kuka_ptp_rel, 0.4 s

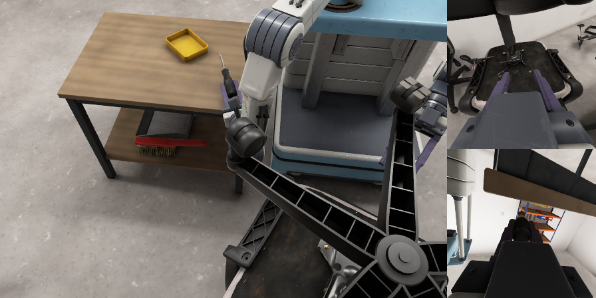R joints 27 87 87 -46 90 -13, 402 -440 573, -94 -32 -6, 33 -93 -16, 27. L joints -29 58 141 0 -84 0, 679 -38 650, 79 -45 -42, -49 -87 0, 50. Torso joints 494. Camera 1136 -346 1288, -58 -9 -81, -14 99 -1

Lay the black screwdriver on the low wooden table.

R: PTP_REL {A1 1.12, A2 5.65, A3 -6.11, A4 -0.65, A5 1.30, A6 1.16}
R: GRIP(0.1)
